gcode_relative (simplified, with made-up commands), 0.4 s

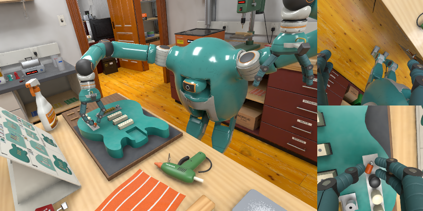R 585 -267 956, 21 15 -97, 93 -32 15, 16, tips 0 -17 145, 12 16 146, -12 16 146. L 287 380 1134, 0 1 -100, 50 -87 -1, 126, tips 0 75 145, 12 -74 147, -12 -74 147. Base. Camera 959 438 1397, -67 -57 -48, -60 79 -11

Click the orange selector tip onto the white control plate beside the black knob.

T1 G91 G1 X0.2 Y-0.4 Z-10.1 A0.2 B-0.2 C0.3 S15.9
